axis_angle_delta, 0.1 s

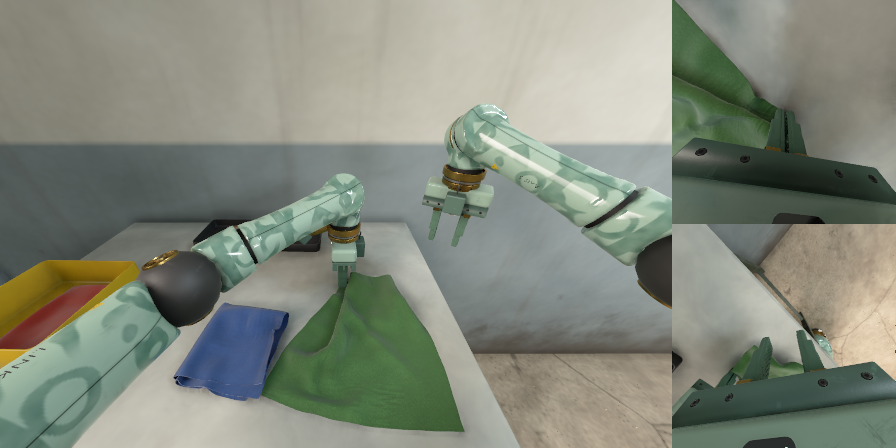R 625 -233 965, 1 0 -100, -50 -86 0, 35. L 605 -15 853, -7 0 -100, 100 1 -7, 2. Base. Head 0 32. Camera 227 0 1242, 85 0 -52, 0 -100 0

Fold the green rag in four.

right position: 0.0 0.2 -0.1; rotation: 0.00 0.01 -1.00 3.0
left position: 0.2 0.2 0.0; rotation: 0.01 -0.67 -0.74 0.7; gripper: 0.4
base: 0.0 0.0 0.0
head: -0.1 0.0
